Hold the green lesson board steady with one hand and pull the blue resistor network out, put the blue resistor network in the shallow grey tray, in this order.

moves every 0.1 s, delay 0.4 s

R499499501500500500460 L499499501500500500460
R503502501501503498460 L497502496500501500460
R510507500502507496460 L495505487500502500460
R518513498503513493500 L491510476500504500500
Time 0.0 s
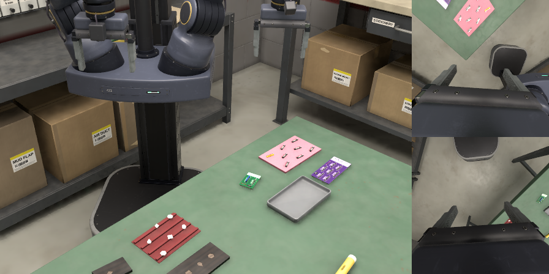C533 R440613497500600500600500493110e390536555 L546618533500600500400500507110e518529599

R526517496504518490460 L488515466500505500460
R531521495505522487460 L485519459499506500460
R534522494506524486460 L484520455499507500460
R535522495506525485460 L483520454499508500460
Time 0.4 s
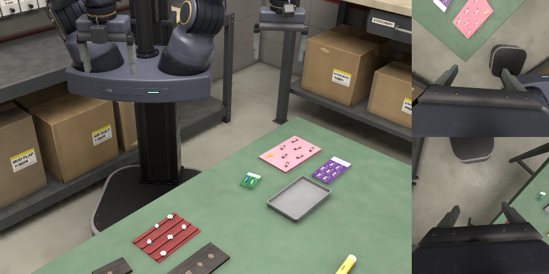C533 R444615497505600502598495483085e391538553 L544620528500600500401500510089e520529595

R536522494506525485460 L483520454500508500467
R536523494506525485500 L483521453500508499500
R537523493506525485500 L482521453499508499500
R535522493506525485500 L483522454499507500500
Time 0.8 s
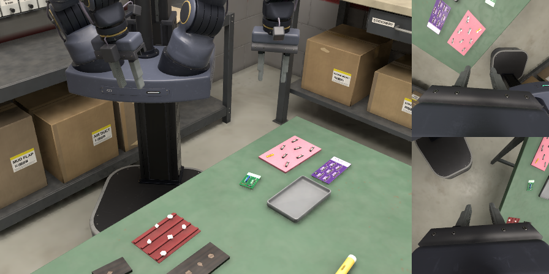C533 R458624494525597506585481451027e394542547 L538629509500600500402500520031e527533577

R536522493506526484500 L483522454499507500500
R536523492506526484500 L484525454499508500500
R535522492506525485500 L484525456499508500500
R534521492506525485500 L485527460499507500500
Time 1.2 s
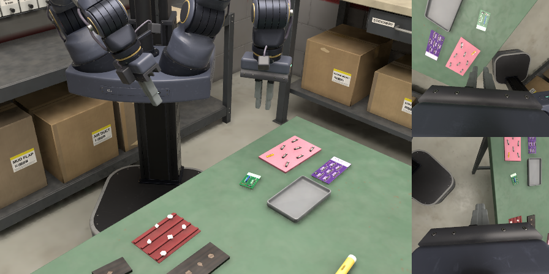C533 R473634491545589501558472423000e398547541 L532638490500600501405500530012e529540558

R535521492505526485500 L487527466499506500500
R534521491505526485500 L492526477499505500500
R534521492506525485500 L495523487499504500500
R534521491506525485500 L497519494499503499500
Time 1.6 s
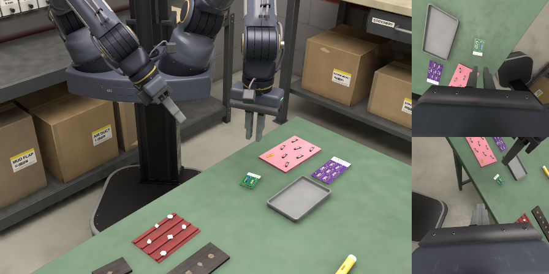C533 R488644487562578490520472406000e402553535 L525649471500600501408500540012e528551539

R534521491506525485500 L499514498500502499500
R531519491505524486500 L499508500500501500500
R527517492505522488500e514539484 L500504501
R523514494504518489500e515533489 L499501502499501500500
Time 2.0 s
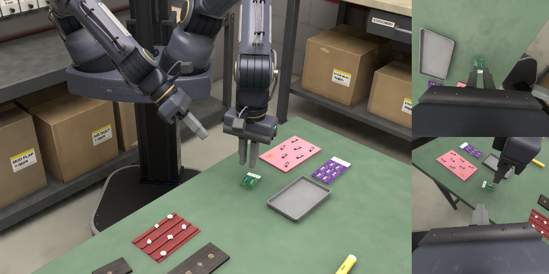C533 R502653483570566472480480404000e408564527 L523659464500600500411500546012e527559531

R518511495503514491500e513528492
R513507497502510493500e509523494 L499499501
R509504498501508496500e507518496
R505503499500505497500e505511498
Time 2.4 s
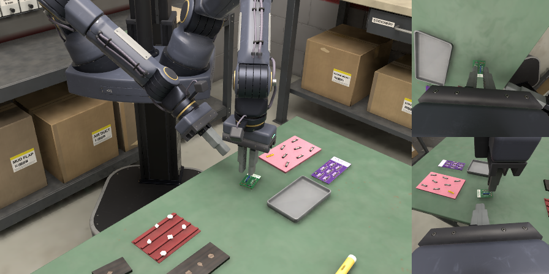C533 R514661479569557455449494414000e414579521 L523662464500600500412500547012e527560530

R503501500e504506499
R501500500500501499500e502502500
Re501502500
hold
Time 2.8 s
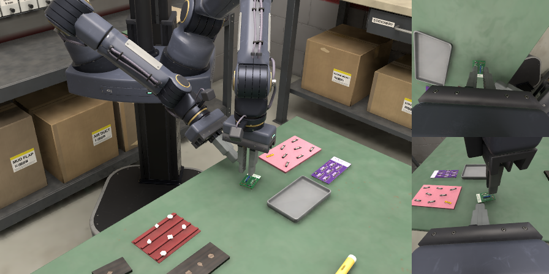C533 R518664478567553448439499421000e417586520 L523662464500600500412500547012e527560530

hold
hold
hold
hold
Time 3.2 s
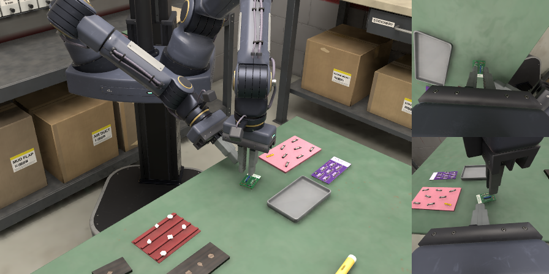C533 R519664477567553448438500421000e417586519 L523662464500600500412500547012e527560530

hold
R498498502 L499498502
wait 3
R506500497
R512501493
R516502492 L499499501
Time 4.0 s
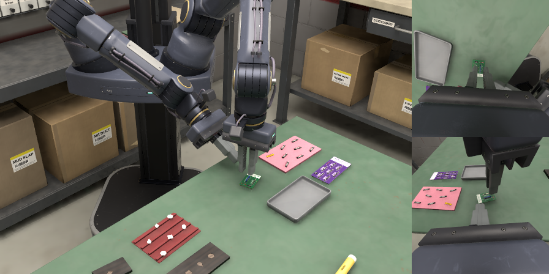C533 R519664478567553448438500421000e417586519 L523662464500600500412500547012e527560530

R515503491
R512505493 L500503504
R508506495 L501507507
R504506498 L502511509
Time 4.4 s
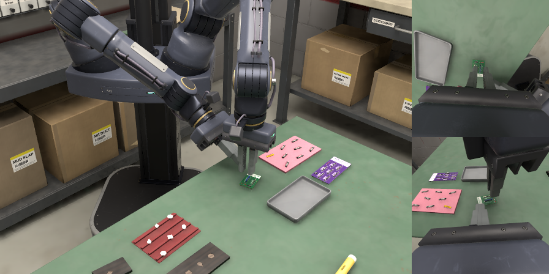C533 R523664475567553448438500421000e421587521 L523662464500600500412500547012e527560530

R501505500 L502511507500499500500
R499504500 L501511504
R499503501 L500509502
L499506501
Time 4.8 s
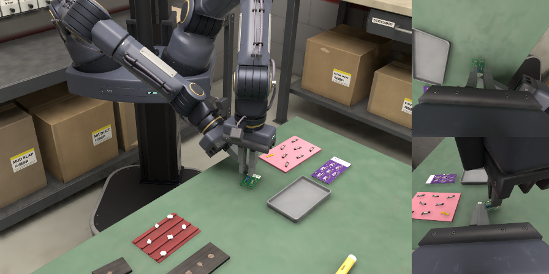C533 R527667473567553448438500421000e426591521 L523665466500600500412500547012e528560530

L499503501
R499502501
hold
hold
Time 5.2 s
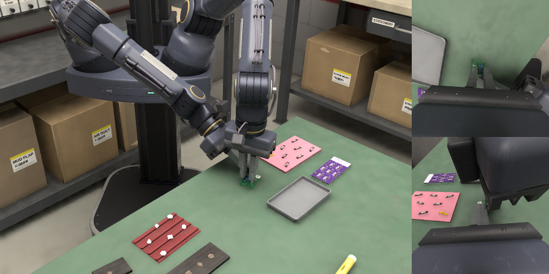C533 R527668473567553447438500421000e426592521 L524669467500600500412500547012e528562529

hold
L500499501500500500487
hold
L500500500
hold
L499498501
L499496501
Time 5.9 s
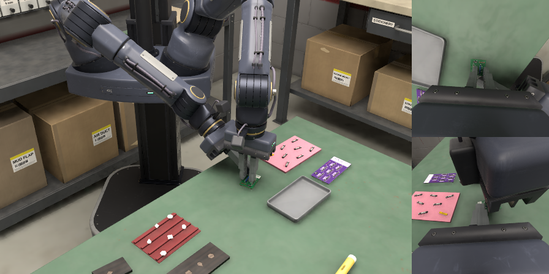C533 R527668472567552447438500421000e426592521 L524669467500600500412500547012e529562529

L499494501
L499492501
L499492500
L499492498
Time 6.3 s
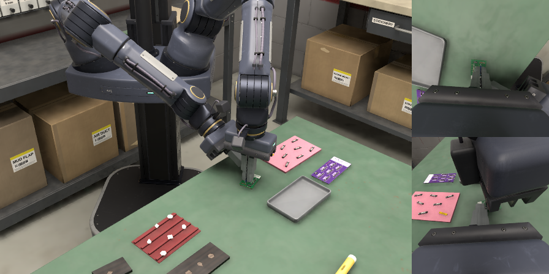C533 R527668472567552447438500421000e426592521 L524669467500600500412500547001e529562529

L499491495
L499490493
L499491494
L499493495
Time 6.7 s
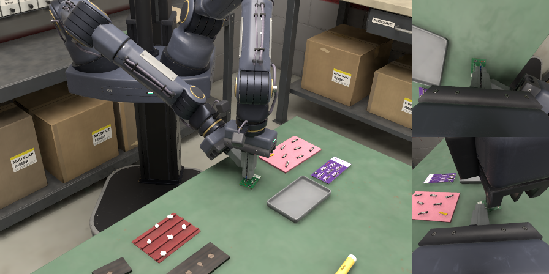C533 R527668472567552447438500421000e426592521 L524666466500600500412500547001e528561530

L499496498
hold
hold
R498497502 L508495498
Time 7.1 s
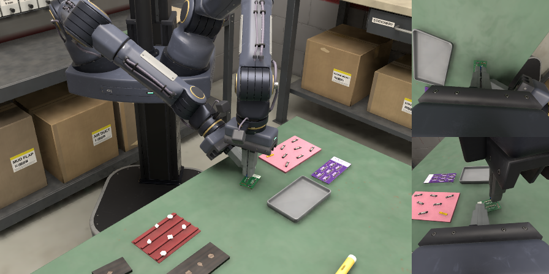C533 R527668472567552447438500421000e426592521 L524663464500600500412500547001e528561529

R497492502 L519491494
R492484503 L532489490
R484479506 L540490487
R471477509 L548494484
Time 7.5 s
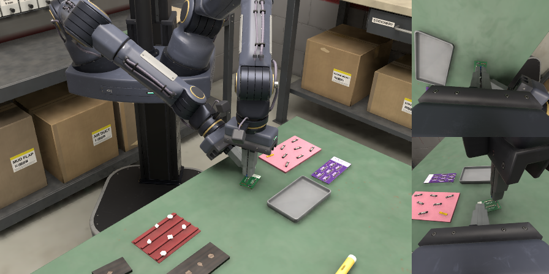C533 R527668473567553448438500421000e426592521 L525662463500600500412500547001e528561529

R463479512 L548500484
R462482511 L540510487
R468485510 L529519491
R477489508 L515521496
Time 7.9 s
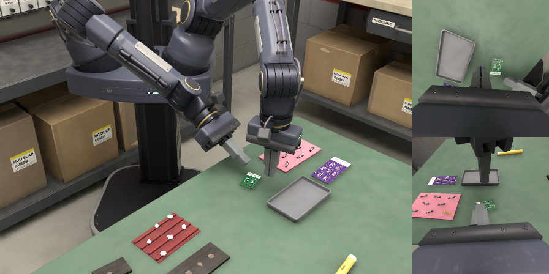C533 R521661475567553448438500421000e419584521 L541659457500600500412500547001e533567528

R485493505 L506517499
R492496503 L500510500
L499506501
L499502501
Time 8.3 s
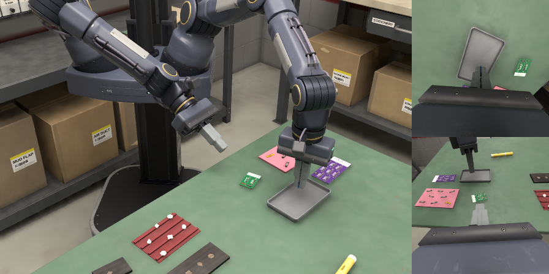C533 R508655478567553448438500421000e406578520 L554665453500600500412499547001e537578524

L499501501
hold
L499499501
hold
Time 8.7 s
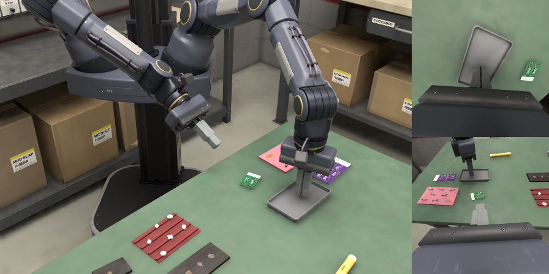C533 R506654479567553448438500421000e404577520 L554669453500600500412500547001e537580523

hold
R499499501500500500516 L499499501500500500515
hold
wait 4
L499495501
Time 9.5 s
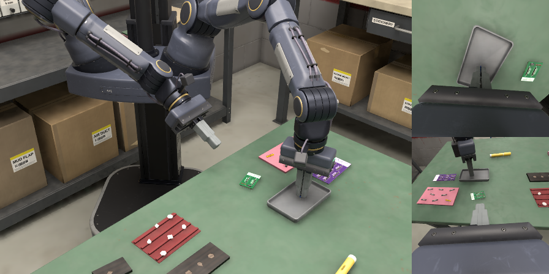C533 R506654479567553448438500421000e404577520 L554669453500600500412500547001e537580523

L499489501
L499480501
L499471502
L499464501
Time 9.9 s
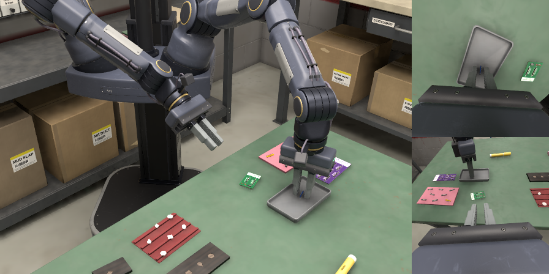C533 R506654479567553448438500421016e404577520 L554669453500600500412500547016e537580523

L499463501
L499468501
L499475501
L499485501
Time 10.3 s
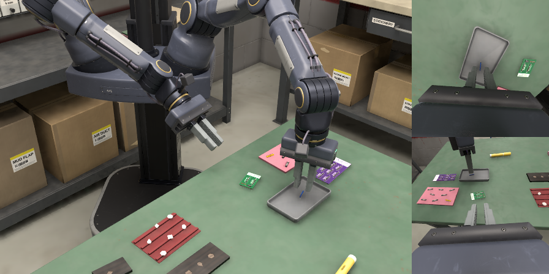C533 R506654479567553448438500421016e404577520 L554660453500600500412500547016e536574525

L499492501
hold
hold
hold
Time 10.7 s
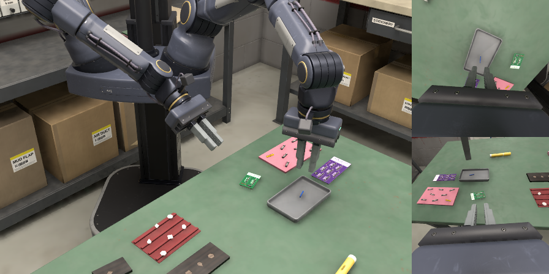C533 R506654479567553448438500421016e404577520 L554649453500600500412500547016e535571527

hold
hold
hold
hold
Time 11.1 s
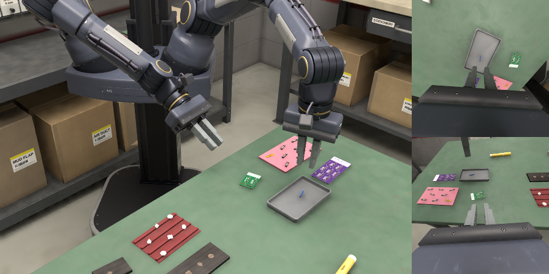C533 R506654479567553448438500421016e404577520 L554648453500600500412500547016e535571527

hold
hold
hold
hold
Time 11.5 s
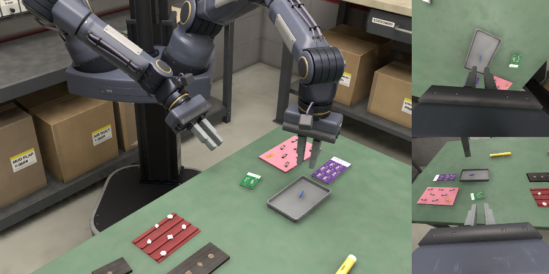C533 R506654479567553448438500421016e404577520 L554648453500600500412500547016e535571527

hold
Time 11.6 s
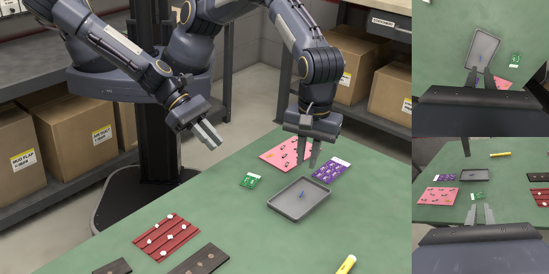C533 R506654479567553448438500421016e404577520 L554648453500600500412500547016e535571527

hold
hold
hold
hold
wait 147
done
